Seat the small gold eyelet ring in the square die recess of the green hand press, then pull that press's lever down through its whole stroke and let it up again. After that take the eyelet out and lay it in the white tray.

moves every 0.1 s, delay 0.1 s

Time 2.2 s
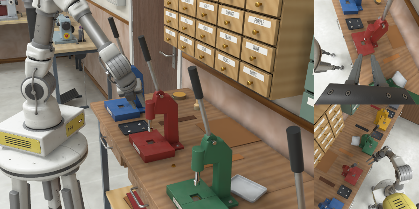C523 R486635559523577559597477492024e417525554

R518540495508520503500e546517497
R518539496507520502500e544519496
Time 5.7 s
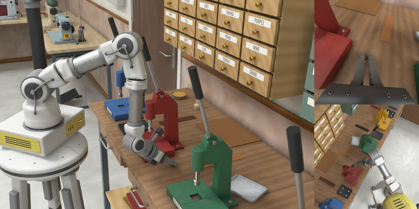C523 R519698566561564547561500421010e477573552

hold
hold
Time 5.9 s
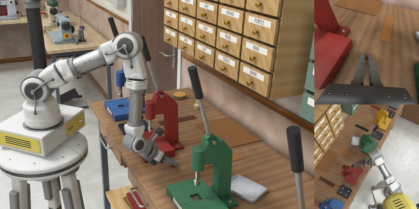C523 R519698566561564547561500421010e477573552

hold
R494488496
R488476490
R477468481
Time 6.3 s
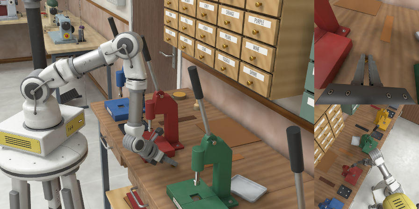C523 R519697565561564547561500421010e477572552

R470469473
R472472464501497500500
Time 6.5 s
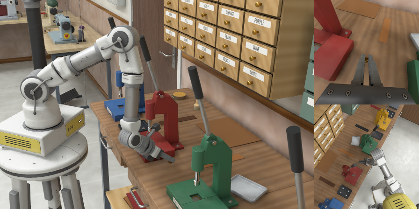C523 R513690561561564547561500421010e471563548

R482476457501493500500
R500486452500488500500e493498473
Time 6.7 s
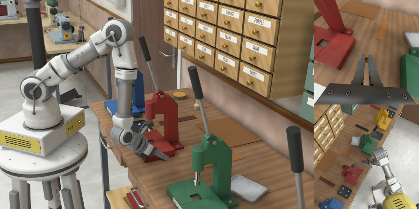C523 R509685556560564547562500421010e469561546

R515495450500484500500e502512475
R524501450500483500500e509523475
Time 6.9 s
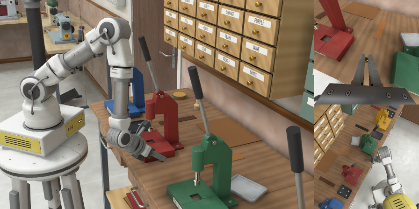C523 R508681544556564553569500428010e468561538

R525502449500484500500
R522501449500485500500
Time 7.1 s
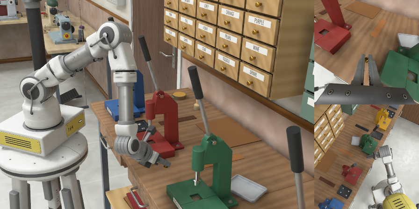C523 R512682537551564558575500434010e468564535

R520500448500487500500
R519499445500489500500
